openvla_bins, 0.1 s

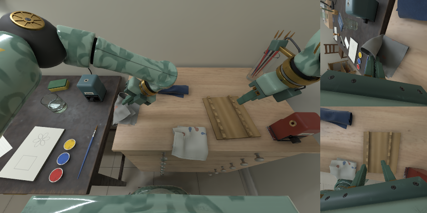R 284 -26 385, -10 36 93, 94 -27 20, 40. L -140 -16 489, -74 39 56, 68 42 60, 3. Base. Head 0 55. Camera 1281, 0 -57 -82

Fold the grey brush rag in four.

128 128 128 128 128 128 94 129 130 131 128 128 128 7 128 128 128 128 128
